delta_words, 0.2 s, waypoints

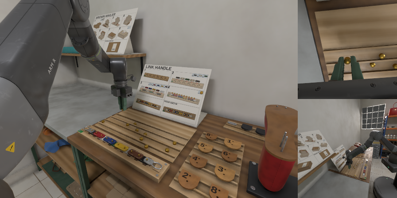R -143 312 712, 0 100 0, 81 0 -59, 14. Base. Camera 381, 0 35 94, 100 1 0

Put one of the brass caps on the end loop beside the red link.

R left 32 up 1 near 42 tipaway 0 close 6
